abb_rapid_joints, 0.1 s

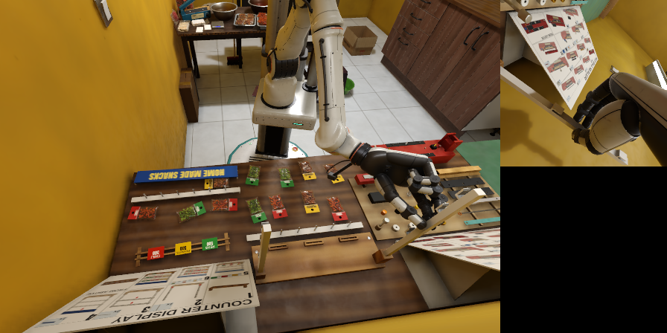R joints -21 24 114 -23 -65 -50, 724 374 270, 96 28 3, -28 96 -5, 9, tips 22 48 177, 33 79 178, 8 78 178, -14 61 80, -31 60 72. Torso joints 473. Base. Camera 999 11 743, -60 -9 -79, -16 99 1
MoveAbsJ [-21.1,24.0,113.7,-22.5,-64.8,-50.1], vmax, fine, tool0;
g_MoveTo 9.1;
Set_thumb [21.6,48.0,176.9];
Set_index [33.2,79.0,177.6];
Set_middle [8.5,77.8,177.9];
Set_ring [-14.0,61.2,79.5];
Set_little [-31.2,59.5,72.4];
Set_torso [473.4];
Set_base [0.0,0.0,0.0];

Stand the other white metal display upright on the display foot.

MoveAbsJ [-20.2,24.6,113.2,-24.6,-66.0,-48.4], vmax, fine, tool0;
g_MoveTo 0.0;
Set_thumb [22.6,61.9,173.2];
Set_index [31.9,72.3,175.1];
Set_middle [8.2,71.3,175.8];
Set_ring [-14.2,61.5,79.2];
Set_little [-30.7,59.5,72.5];
